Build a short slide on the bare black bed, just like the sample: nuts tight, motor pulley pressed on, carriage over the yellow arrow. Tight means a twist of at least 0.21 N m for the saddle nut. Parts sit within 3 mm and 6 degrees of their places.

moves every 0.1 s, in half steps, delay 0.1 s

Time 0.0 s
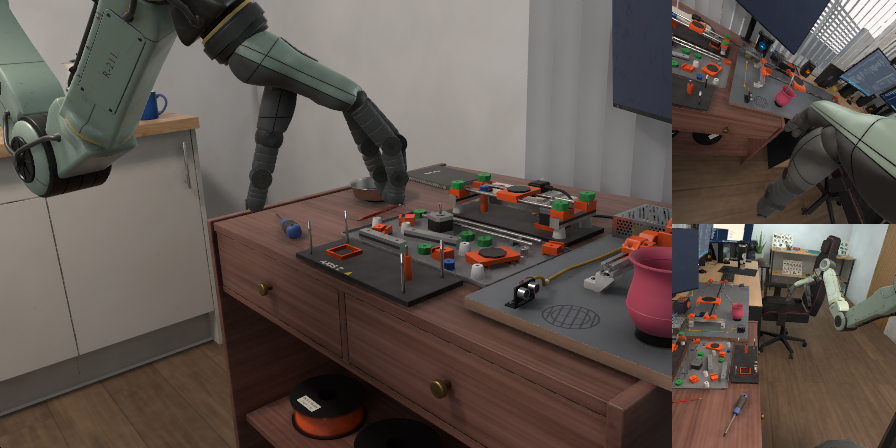C517 R493539403500600500599500510115t519487648i527625649m505626650r484626645e410530441

hold
B500500498
B500500491
B500500482
B500500474
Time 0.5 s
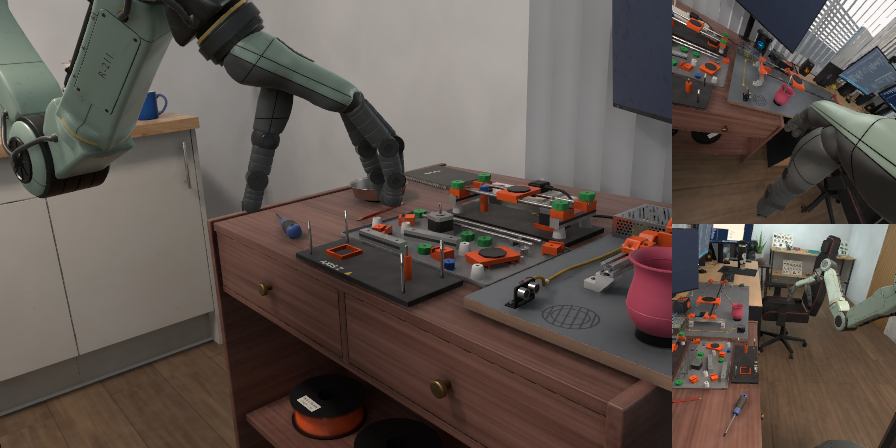C517 R491539400500600500600500508115t519487648i527625649m505626650r484626645e410530441

R498500498 B500500467
R498500498 B500500459
B500500452
B500500447
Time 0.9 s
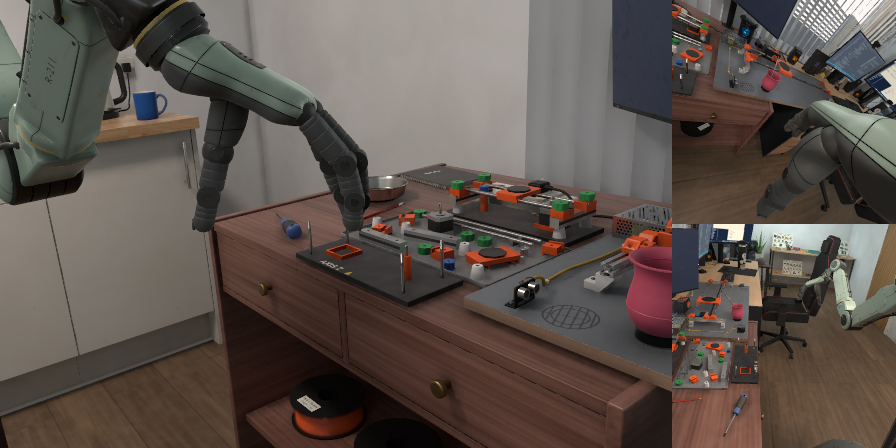C517 R480539383500600500600500497115t519487648i527625649m505626650r484626645e405530434

R498500498 B500500442
B500500438
B500500436
R500498500 B500500435
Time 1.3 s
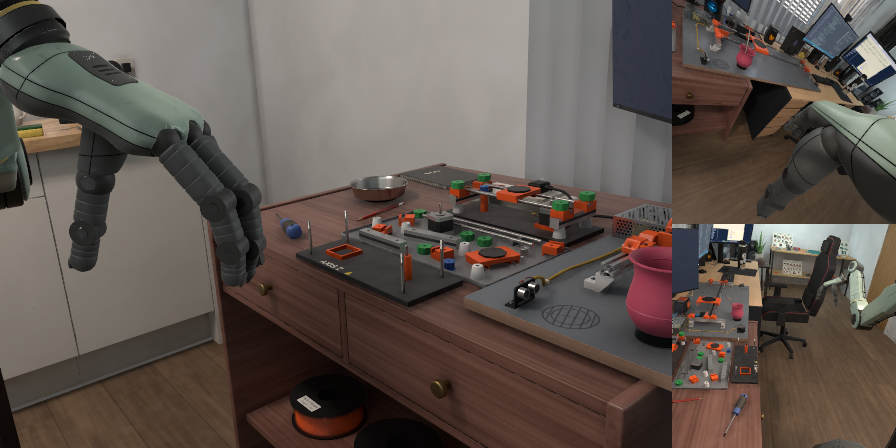C517 R459539359500600500598500480115t519487648i527625649m505626650r484626645e394530422

B500500435
B500500436
B500500437
B500500441
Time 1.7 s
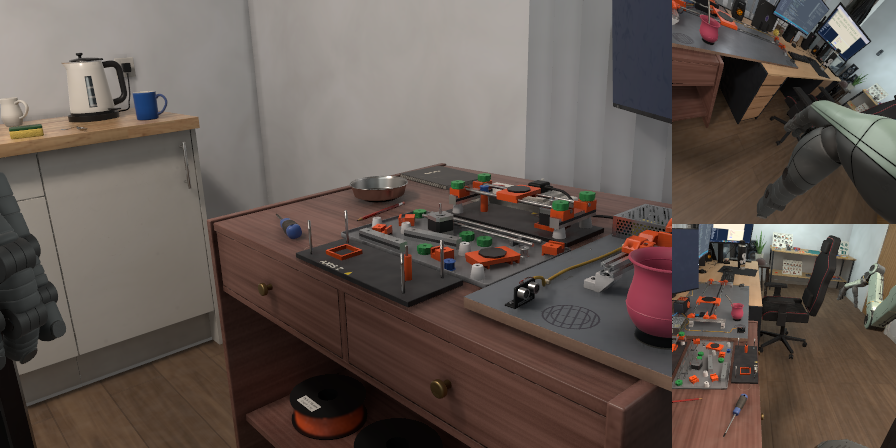C517 R431539337500600500592500461115t519487648i527625649m505626650r484626645e380530412

B500500445
B500500451
R501500502 B500500457
B500500464
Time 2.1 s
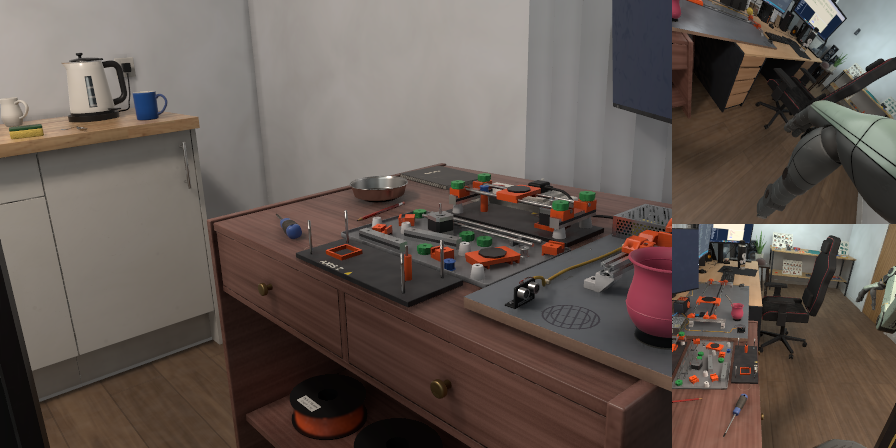C517 R405539324500600500584500446115t519487648i527625649m505626650r484626645e366530405

B500500471
R503500501 B500500479
B500500488
R504500502 B501500496
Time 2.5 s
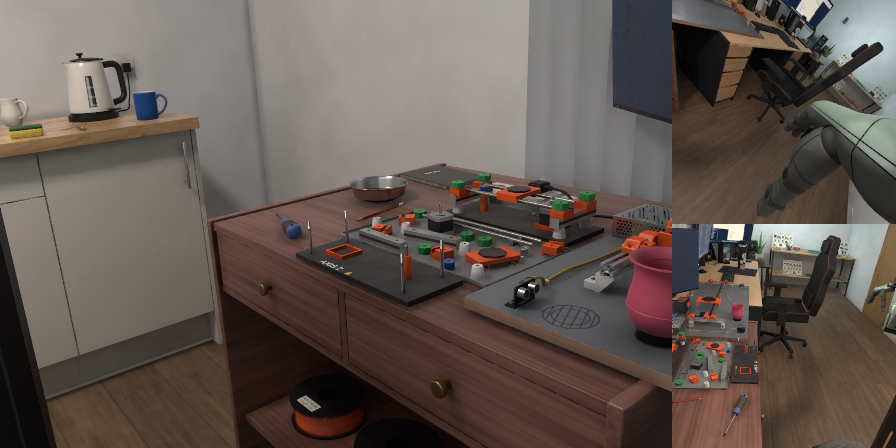C517 R392539319500600500580500440115t519487648i527625649m505626650r484626645e358530403

B506500500
B514500501
B522500500
B531500500
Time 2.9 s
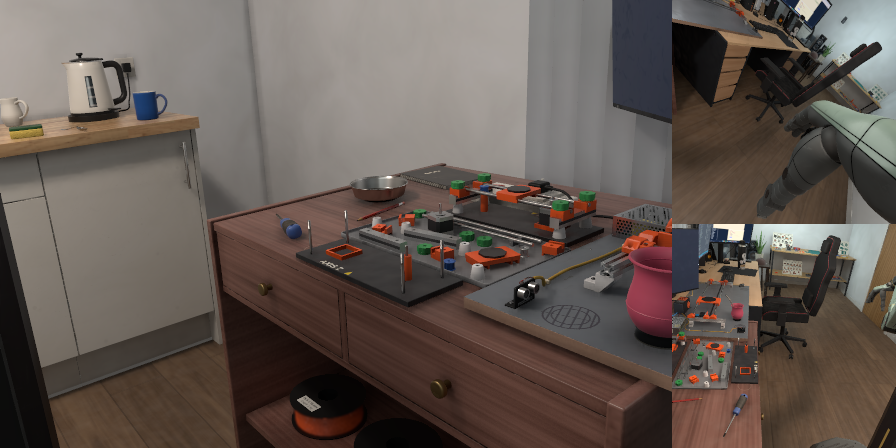C517 R394538317500600500579500439115t519487648i527625649m505626650r484626645e360530401

B538500500
B545500501
B550500501
B555500500
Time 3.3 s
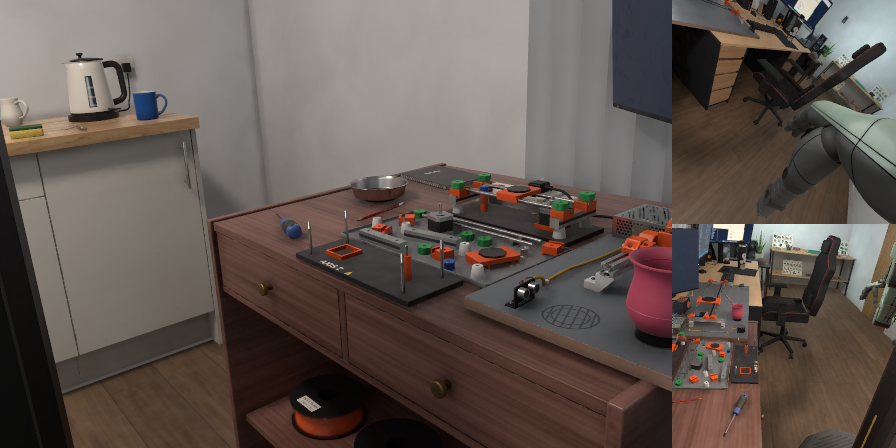C517 R409538306500600500580500439115t519487648i527625649m505626650r484626645e373530392

B558500500
B560500500
B561500500
B561500500
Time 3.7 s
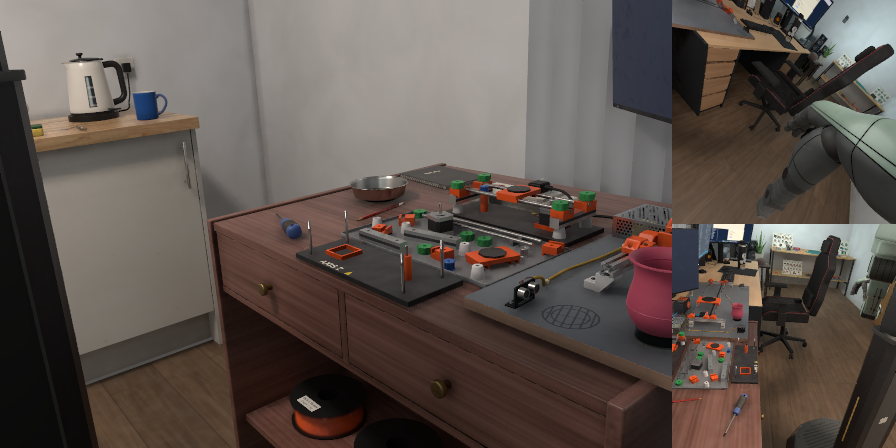C517 R429539290500600500580500439115t519487648i527625649m505626650r484626645e393530376

B559500500
B556500500
B551500500
R498498501 B546500501
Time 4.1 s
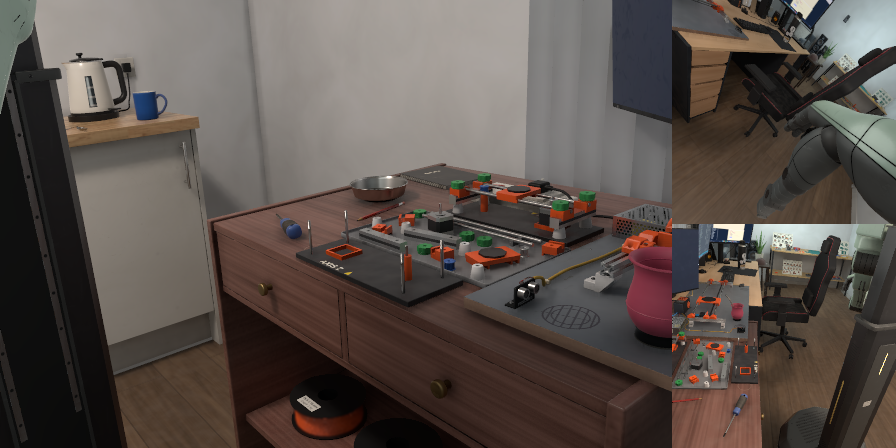C517 R450539274500600500580500439115t519487648i527625649m505626650r484626645e414530360

B539500501
B532500500
B524500500
B516500500
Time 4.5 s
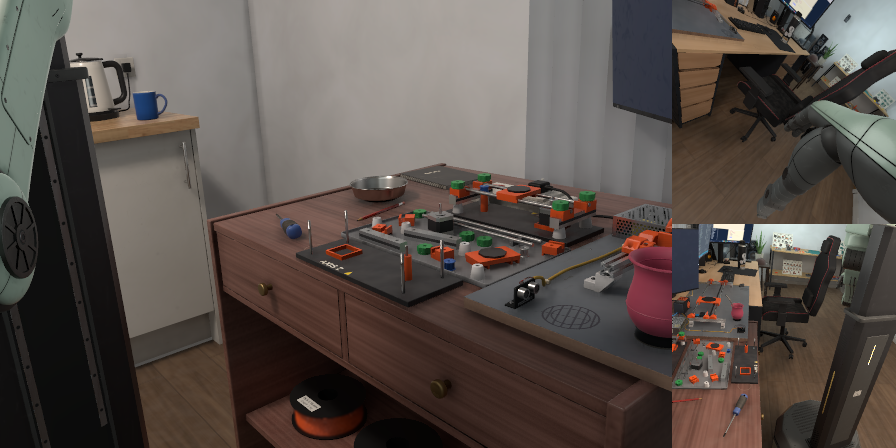C517 R463539264500600500580500439115t519487648i527625649m505626650r484626645e428530350

B508500500
B502500502
B499500507
B499500513
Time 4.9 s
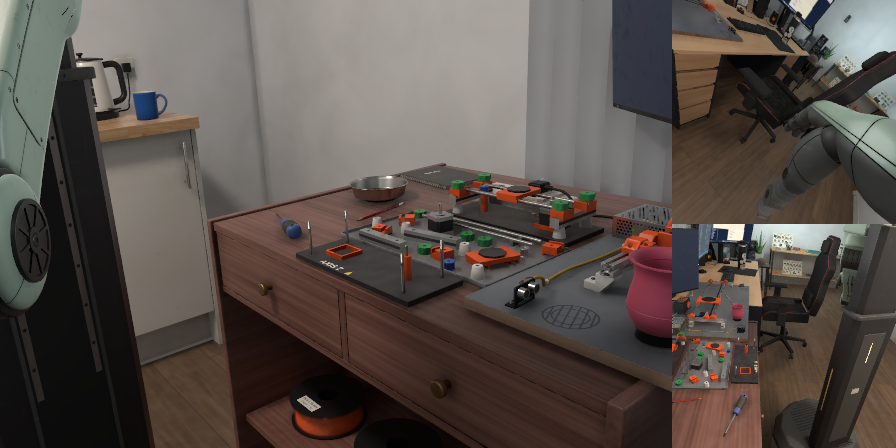C517 R466539263500600500580500440115t519487648i527625649m505626650r484626645e432530347

B500500520
B500500526
R503500501 B500500531
B500500536
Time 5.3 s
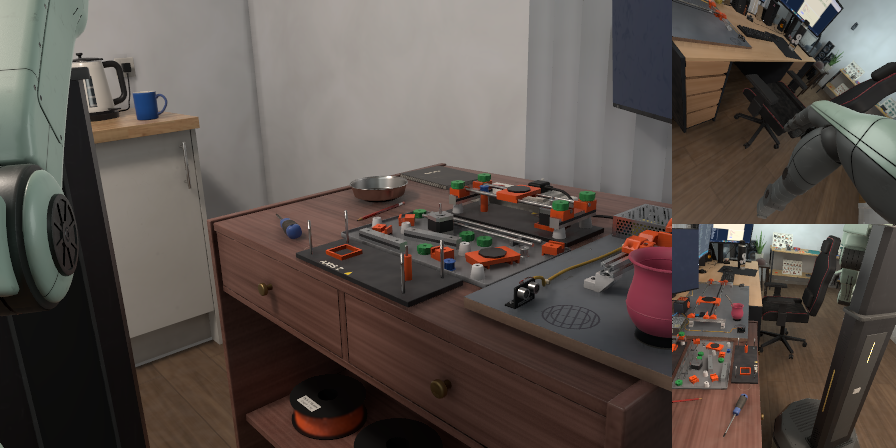C517 R477539267500600500584500445115t519487648i527625649m505626650r484626645e436530349

R501498502 B500500541
B500500545
R503500501 B500500550
B500500554
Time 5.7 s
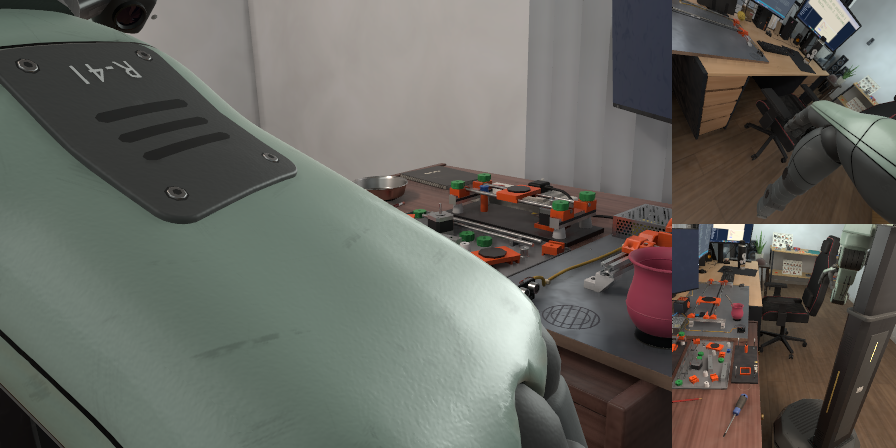C517 R498539277500600500590500456115t519487648i527625649m505626650r484626645e447530353

B500500557
B500500560
B500500564
B500500566
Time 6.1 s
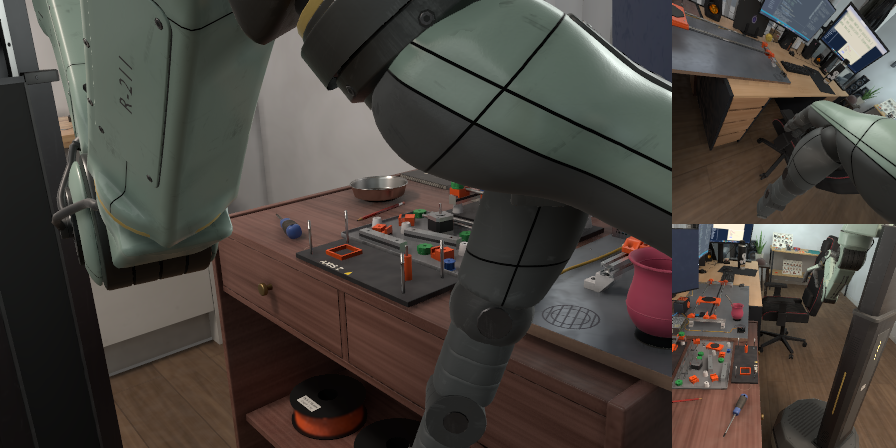C517 R524539296500600500596500473115t519487648i527625649m505626650r484626645e460530360

R500500502 B500500567
B500500568
B500500568
B500500569
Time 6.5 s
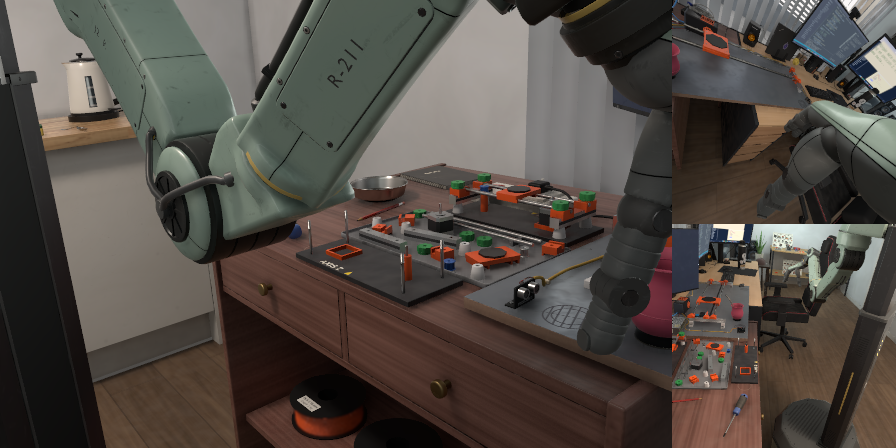C517 R550539323500600500600500494115t519487648i527625649m505626650r484626645e474530372

B500500569
B500500567
B500500566
B500500564
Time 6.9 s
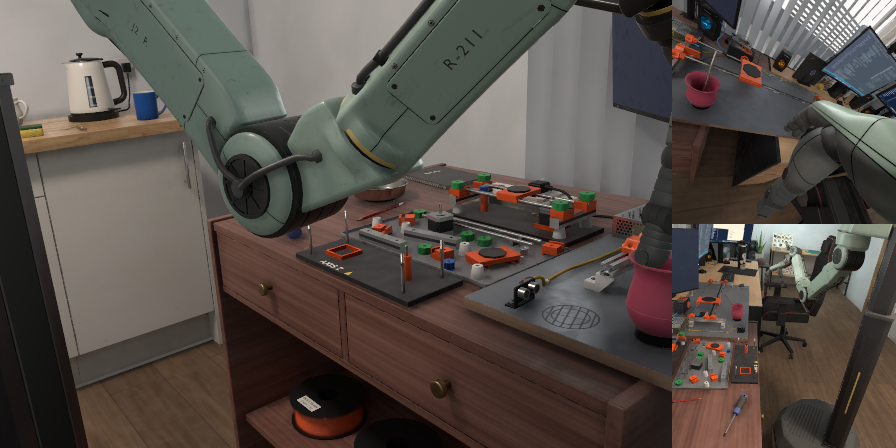C517 R570539355500600500599500515115t519487648i527625649m505626650r484626645e485530387

B500500561
B500500558
B500500555
B500500551
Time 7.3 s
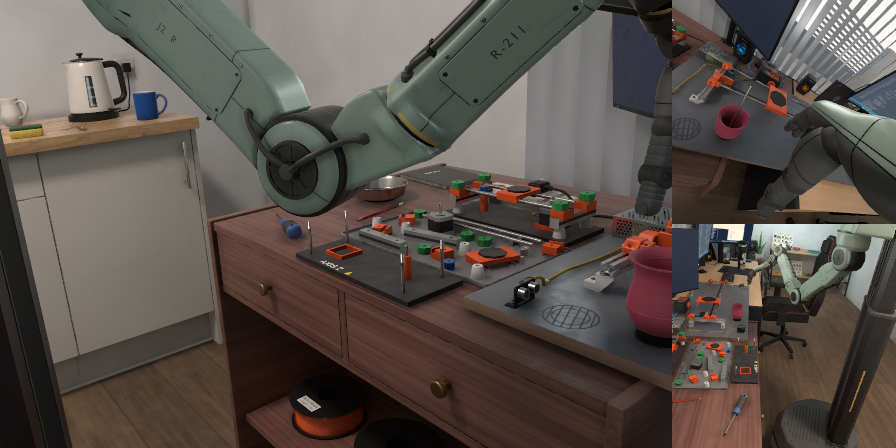C517 R582539386500600500594500533115t519487648i527625649m505626650r484626645e492530402

B500500547
B500500542
R501500498 B500500537
B500500532
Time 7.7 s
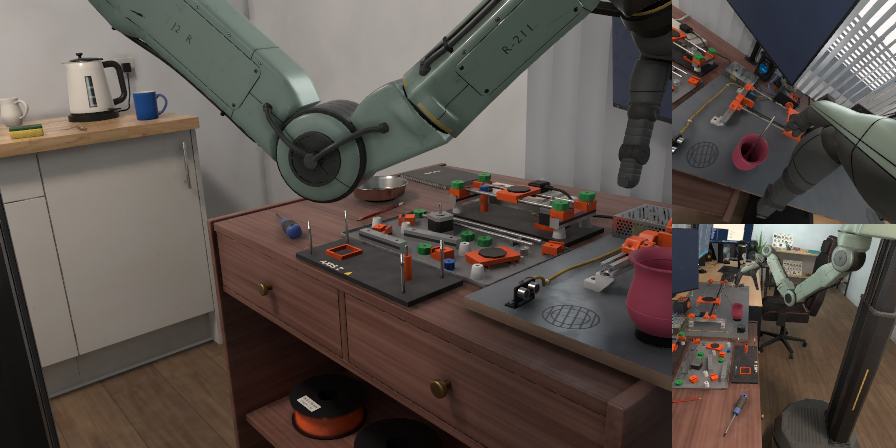C517 R586539410500600500589500546115t519487648i527625649m505626650r484626645e495530415

B500500526
R498500499 B500500521
B500500515
R499500497 B500500509
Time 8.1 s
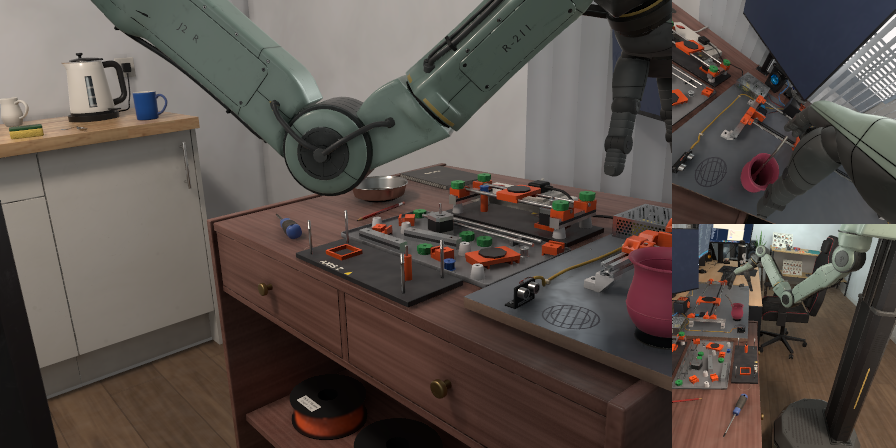C517 R588539423500600500585500552115t519487648i527625649m505626650r484626645e497530422

hold
hold
hold
Rm500498500
Ri497500500m500477498r500488501
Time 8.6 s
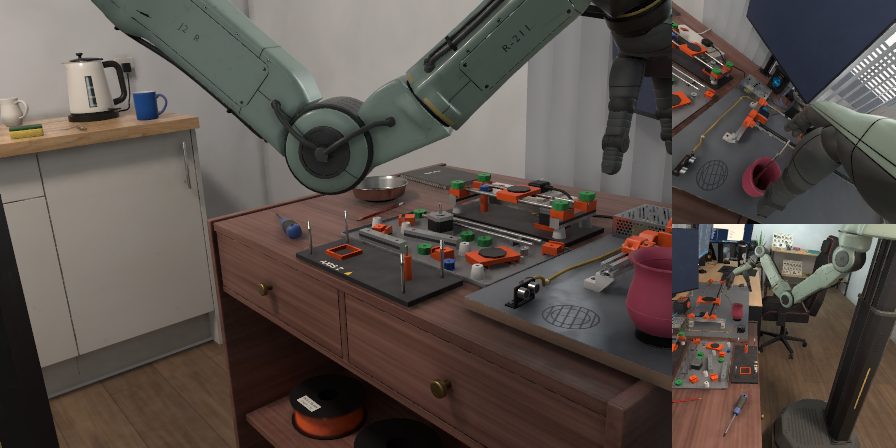C517 R588539425500600500585500553115t519487648i527625649m505626650r484626645e497530423

Ri495500500m501448482r500451492
Ri493500499m502435455r502429465
Rm502452449r503439437
Rm502478463r503470444
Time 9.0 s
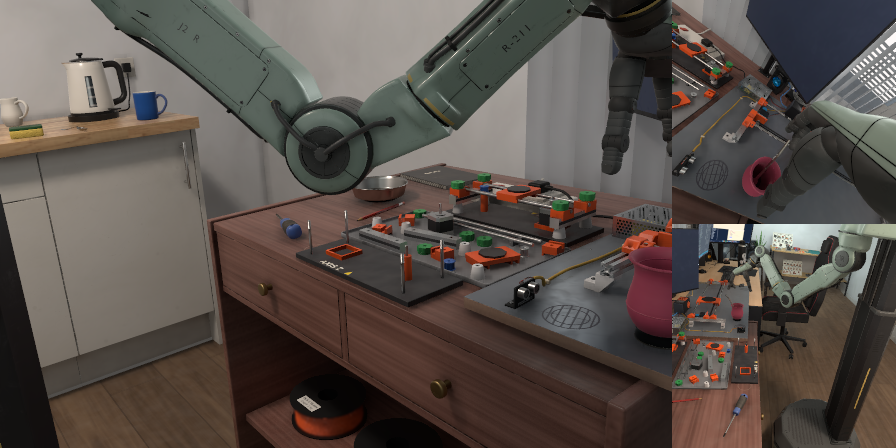C517 R588539425500600500585500553093t519487648i522624649m506574632r483578637e497530423

Rm501495485
Rm501498492r500500491
R499500502i499500500m500500494
R496504509500504500500t500503501i500497500
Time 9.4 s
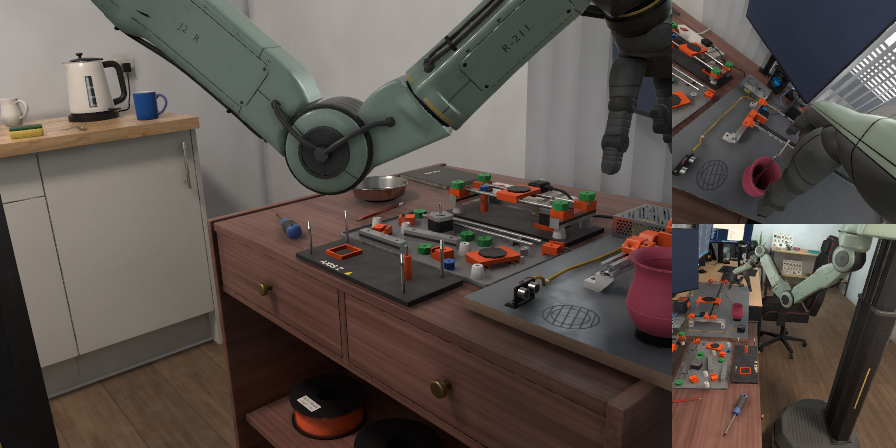C517 R588539425500600500585500553080t520487647i520621650m508553594r486548581e497530423

R490510522500510500500t500507501i500494500r500500499
R481516535500516500500t500510501i500491500
R473522547500522500500t500511501i500491500
R470526555500528500500t500510500i500490500
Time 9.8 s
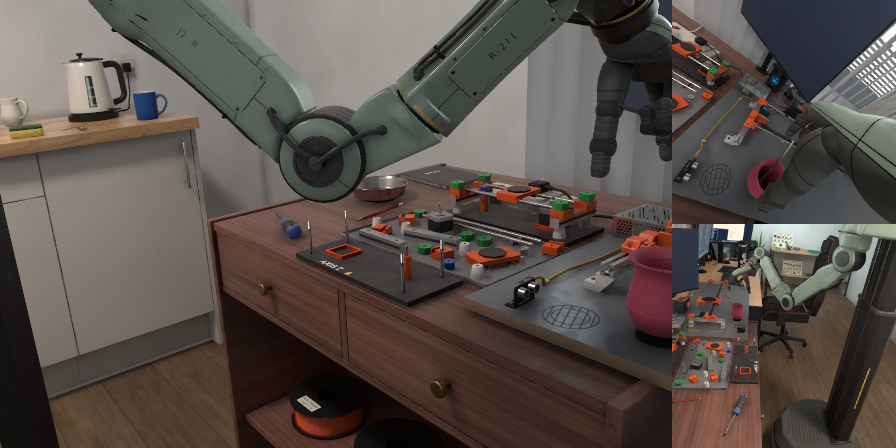C517 R585541429500600500588500547070t520494649i520614650m508553590r486548580e494534427

R468528558500530500500t500511500i500489500
R468526558500528500500t500510500i500489500
R468526558499528502500t500510500i500489500
R470528559499528502500t500510500i500489500
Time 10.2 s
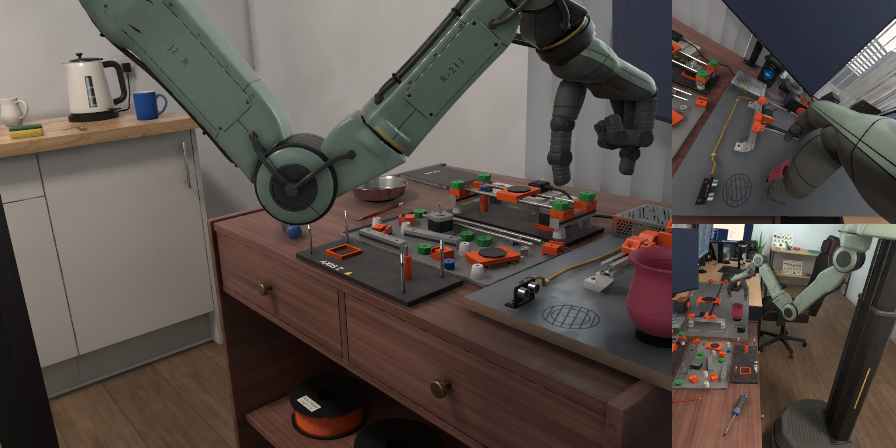C517 R579546441500600500596500526051t520507649i520601650m508553590r486548580e484543436

R470528559500528500500t500509500i500489500
R468528558500528500500t500509500i500489500
R468528558500528500500t500510500i500495500
R468530558500528500500t500510500i500494500
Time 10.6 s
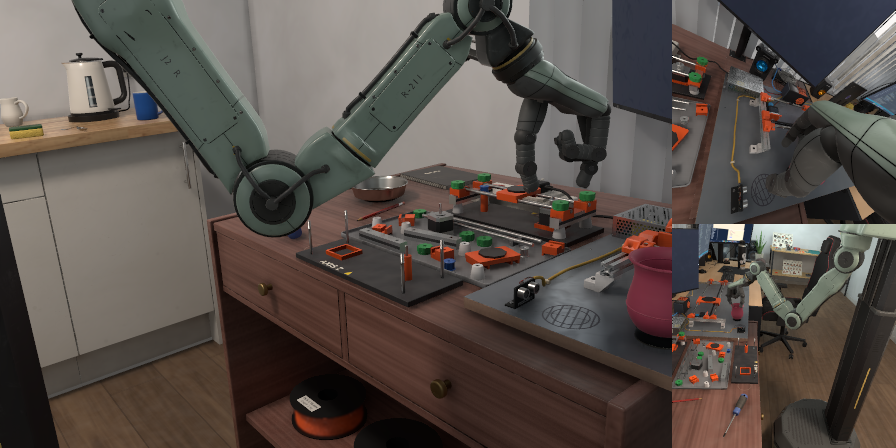C517 R572553454500600500600500504033t520518649i520587650m508553589r486548580e475549445

R469530556499528502500t500510500i500496500
R471532557499526502500t500502499i500493499
R472536556500526500500t501511497i502484496m500500497r500500497
R471538553500526500500t500502500i500499500m500500501r500500501
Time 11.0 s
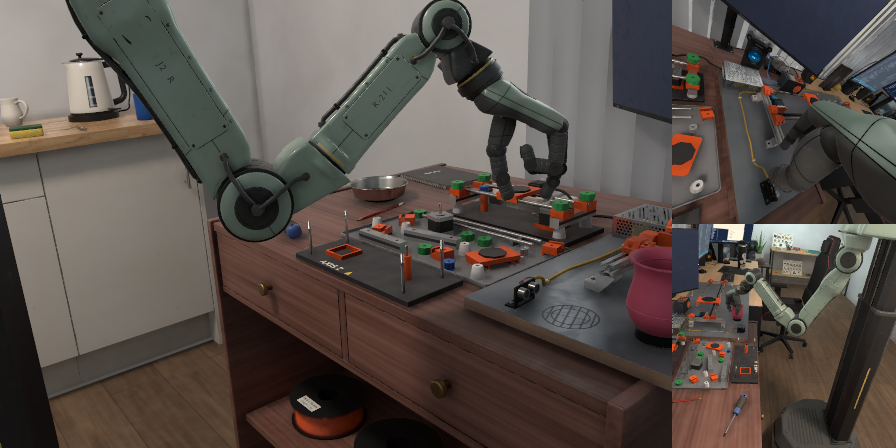C517 R565559467500600500599500483019t520529649i520581650m508553589r486548580e467553452

R471540550500526500500t500503500i500499500m500500501r500500501
R472542551500526500500t500508499i500496499m500500498r500501498
R472544551500526500500t499500501i499504501m500500501r500501500
R476544546500522500500t499498501m500500501r500500501
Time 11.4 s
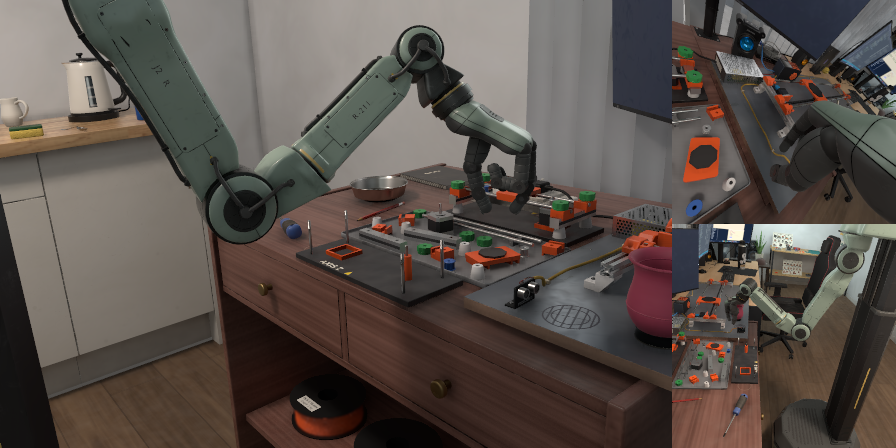C517 R559568479500600500593500463011t520533648i521575649m508552589r486548579e460555457

R479546541501518503500m500500502
R483546532501514503500
R489542519500510500500i500501500
R496540507
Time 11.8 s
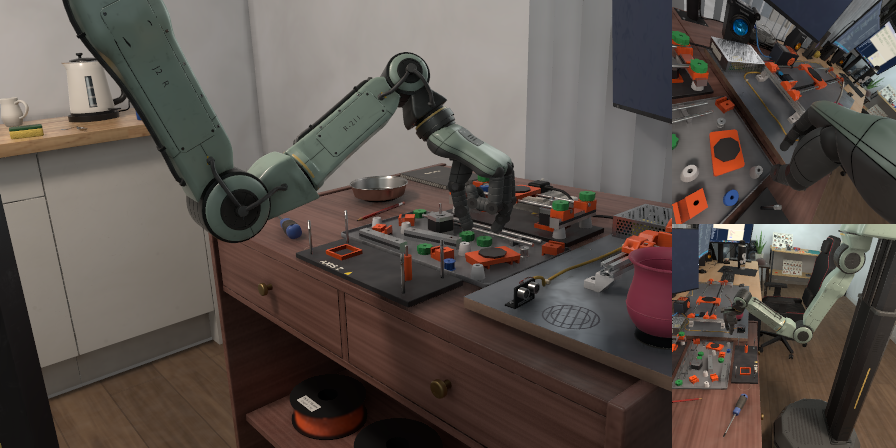C517 R554578488500600500586500450015t519532649i520580650m508553590r486548580e457555460

R499536502
R498534499
R500532500
R500524500
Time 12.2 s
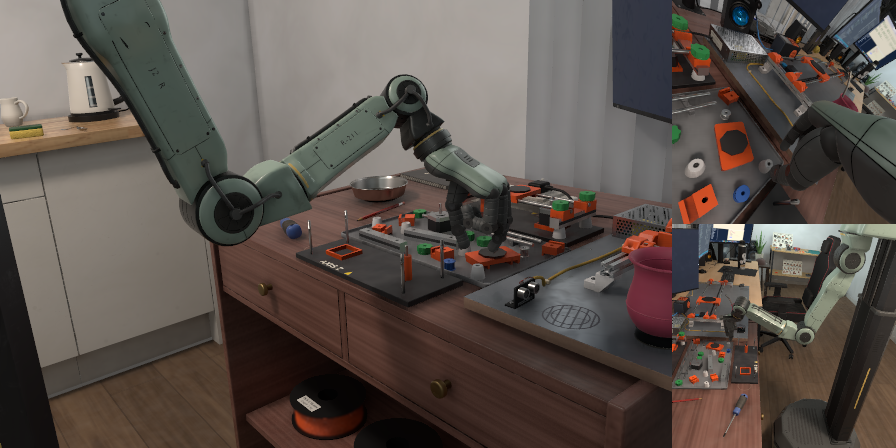C517 R553586488500600500585500448016t519532649i520580650m508553590r486548580e454556459

R500510500
hold
hold
R498516503
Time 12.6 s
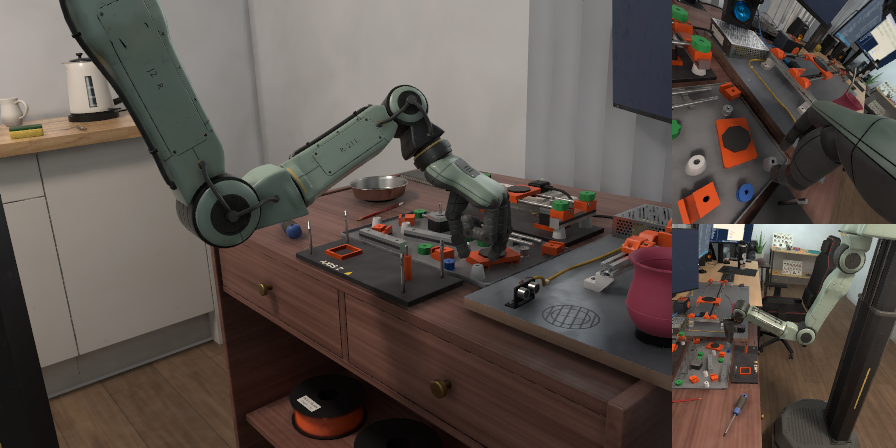C517 R553590488500600500585500448016t519532649i520580650m508553590r486548580e454556459

R498532506t500502500i500498500
R499534504
R500526500
R500514500
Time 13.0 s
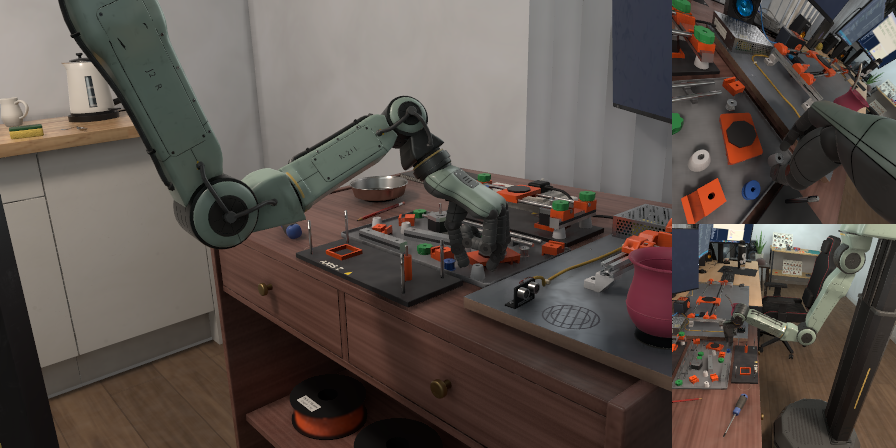C517 R553595489500600500585500448014t519533649i520579650m508552590r486548580e453557459

R500504500
R500500500
Rt500502500i500497500
Rt500506500i500494500
hold
